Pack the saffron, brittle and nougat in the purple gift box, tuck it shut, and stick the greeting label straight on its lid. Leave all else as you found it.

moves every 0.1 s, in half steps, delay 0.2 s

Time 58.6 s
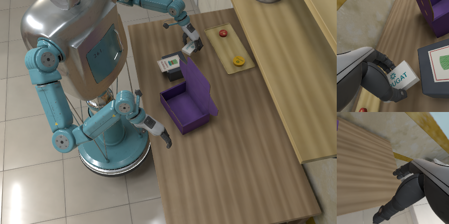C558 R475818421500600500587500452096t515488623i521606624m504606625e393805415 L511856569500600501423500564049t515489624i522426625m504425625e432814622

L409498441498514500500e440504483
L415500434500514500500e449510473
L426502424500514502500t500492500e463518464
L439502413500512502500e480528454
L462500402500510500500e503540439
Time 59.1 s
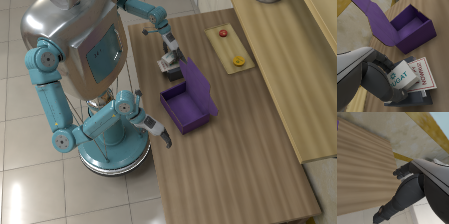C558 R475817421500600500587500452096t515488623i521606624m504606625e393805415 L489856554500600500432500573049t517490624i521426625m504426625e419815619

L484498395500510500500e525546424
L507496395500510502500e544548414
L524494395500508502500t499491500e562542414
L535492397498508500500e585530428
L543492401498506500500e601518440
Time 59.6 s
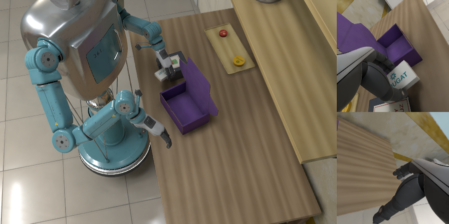C558 R475818421500600500587500451096t515488623i521606624m504606625e393805415 L484856525500600501440499580049t516490624i521426625m504426625e425827596

L550496405500506500500e604508443
L554502406500506500500e603496443
L555514410e585490440
L552526420498504501500e574486450
L538542444e547488468
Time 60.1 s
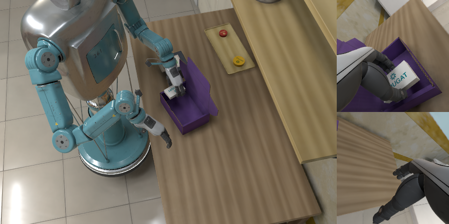C558 R475818421500600500587500451096t515488623i521606624m504606625e393805415 L497856499500600501444499583049t515490625i521426625m504426625e451829579

L524556471498502500500e518494486
L509564488e504498501
L502566499e505498512
L500566502e502500511
L498558501
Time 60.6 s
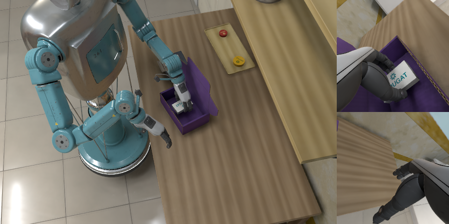C558 R475818421500600500587500452096t515488623i521606624m504606625e393805415 L503871490500600501446499584049t515490625i521426625m504426625e459827575

L498534501
hold
L500500500
hold
Lt500493500i500504500m500502500
Lt500498500i500501500m500501500
L500498500t500501500i500499500m500499500
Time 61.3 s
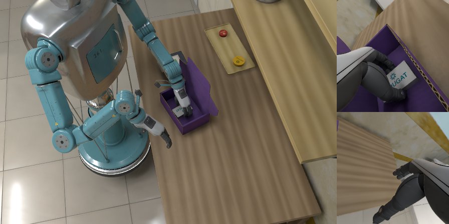C558 R475818421500600500587500452096t515488623i521606624m504606625e393805415 L503879490500600500446500584049t515490625i521426625m504425625e458827575

L500496500t500501500i500499500m500499500
L500492500t500502500i500498500m500498500
L500472500t500502500i500498500m500497500
L500450500t500505500i500493500m500493500
L500434500t500509500i500486500m500486500
L500430502t500511500i500484500m500484500
L495436513500502500500t500506500
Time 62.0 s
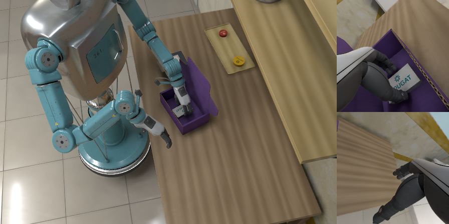C558 R475818421500600500587500452096t515488623i521606624m504606625e393805415 L503873490500600500446500584057t515494625i521422625m504421626e459827576

L485446527t500501500
L469460552500504500500i500498500
L457474576
L452484589502504500500
L451492593501504502500
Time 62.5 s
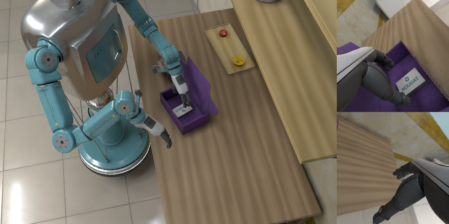C558 R475818421500600500587500452096t515488623i521606624m504606625e393805415 L499857496500600500447500585081t515502625i521406626m504405626e459826582

L453498593
L454502594
L458504597500498500500
L463506600500496500500
L473506603500494500500
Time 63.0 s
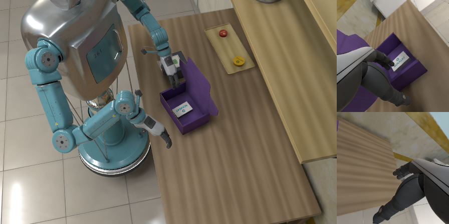C558 R475818421500600500587500452096t515488623i521606624m504606625e393805415 L485855524500600500449500586081t515502625i521405626m504405626e447818615

L487506602502492500500
L513504592502490500500
L539500577502490500500
L568500558502486500500
L590502543500482500500
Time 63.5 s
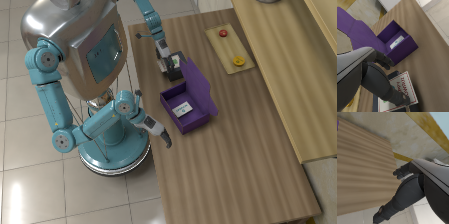C558 R475818421500600500587500452096t515488623i521606624m504606625e393805415 L483856550500600500443500582081t515502625i521405626m504405626e441797637

L602502529500478500500
L604504519500476500500
L604506513500474500500
L604508511500472498500
L604508511502468499500
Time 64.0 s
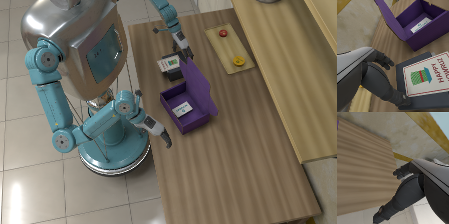C558 R475818421500600500587500451096t515488623i521606624m504606625e393805415 L509857559499600500429500570081t515502625i521405626m504405626e452798634

L604510511500466500500
L603512509500464498500
L599512510500464498500
L593512508500464498500
L591512508500464498500
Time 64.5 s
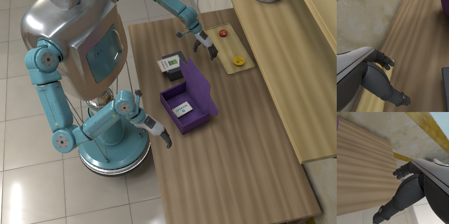C558 R475818421500600500587500452096t515488623i521606624m504606625e393805415 L534859562499600500412500548081t515502625i521405626m504405626e461806623

L588512509500462498500
L586512509502462499500
L584514508502464499500
L583514508500464498500
L577516506500464498500
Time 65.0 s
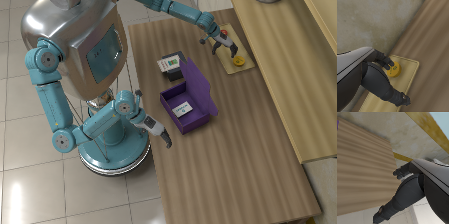C558 R475818421500600500587500451096t515488623i521606624m504606625e393805415 L561863564499600500401499512081t515502625i521405626m504405626e475812602

L568516506500468498500
L546518505502478499500
L522520503502490499500
L506516501500496498500
hold
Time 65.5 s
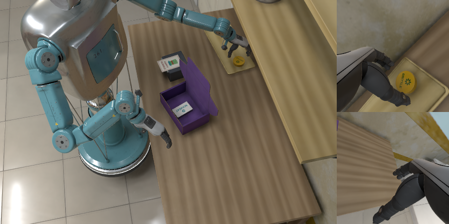C558 R475818421500600500587500452096t515488623i521606624m504606625e393805415 L578867565499600500401499485081t515502625i521405626m504405626e486808586

hold
hold
L500522498t500499500i500502500m500502500
L501542496t500497500i500504500m500505500
L501550496t500497500i500504500
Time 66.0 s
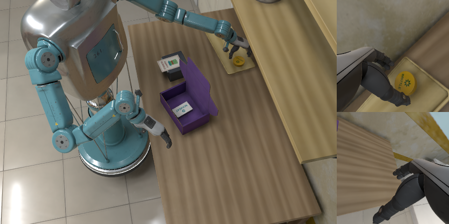C558 R475818421500600500587500452096t515488623i521606624m504606625e393805415 L578869565500600500401500484081t515502625i521405626m504405626e486808585

L502544499t500497500i500504500m500505500
L500526498t500497500i500504500m500505500
Lt500497500i500504500m500505500
Lt500497500i500504500m500505500
Lt500497500i500504500m500505500
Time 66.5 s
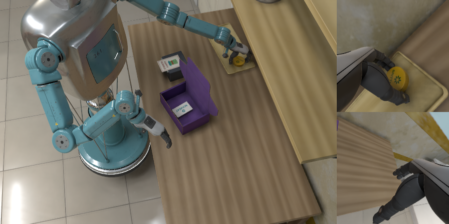C558 R475818421500600500587500452096t515488623i521606624m504606625e393805415 L579879565500600500401500484071t515498625i521411626m504412626e488808580

Lt500497500i500504500m500505500
Lt500497500i500505500m500505500
Lt500497500i500505500m500506500
Lt500497500i500505500m500506500
Lt500502500i500505500m500500499
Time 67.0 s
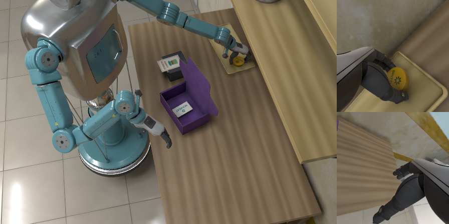C558 R475818421500600500587500452096t515488623i521606624m504606625e393805415 L578879565500600500401500484059t515493625i521418626m504420626e488808580

Li500505500
L500498500t500498500i500501500m500502499
L500490500t500491500i500502500m500504500
L500482500t500489500i500503500m500505500
L502468500t500491500
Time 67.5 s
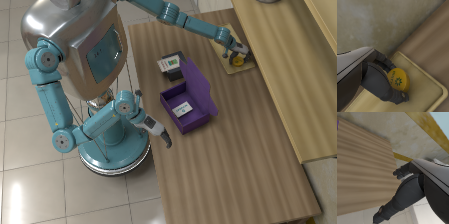C558 R475818421500600500587500452096t515488623i521606624m504606625e393805415 L578879565500600500401500484059t515495625i521423626m504421625e488808580

L500460500i500505499
L500470500
Lt500491500
hold
hold
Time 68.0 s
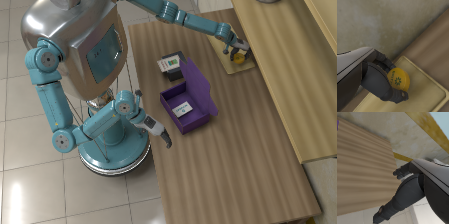C558 R475818421500600500587500452096t515488623i521606624m504606625e393805415 L579871565500600500401500484056t516493625i521422625m504422626e486808584

L463486499
L424472500500498500500
L403466501
L398466498
L396470495500498502500
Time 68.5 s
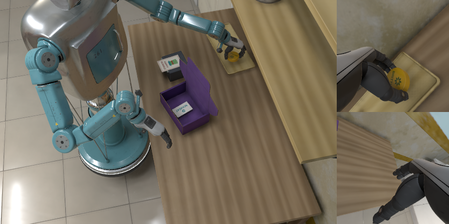C558 R475818421500600500587500452096t515488623i521606624m504606625e393805415 L566866565501600500401501483056t516493625i521422625m504422626e476815594

L395472493e434514550
L393474490500498502500
L393478490500498502500
L394482487
L393484482501498502500
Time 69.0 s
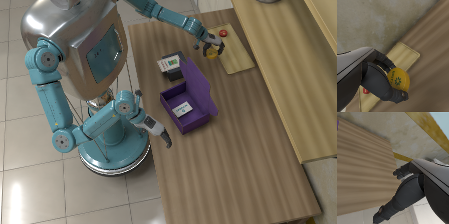C558 R475818421500600500587500452096t515488623i521606624m504606625e393805415 L540860563501600500402500482056t516493625i521422625m504422626e461819605

L394484478
L395486474
L396488469e442508502
L398490463500498500500e446508495
L402492455e450512484
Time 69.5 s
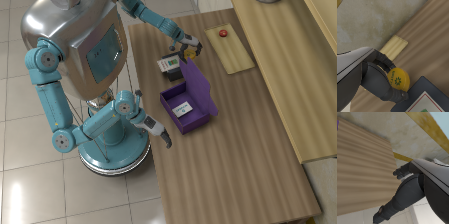C558 R475818421500600500587500452096t515488623i521606624m504606625e393805415 L512855558500600500402500481056t516493625i521422625m504422626e443821609

L406494446500500502500
L415494434
L426496422
L448500411
L468502402e501524410
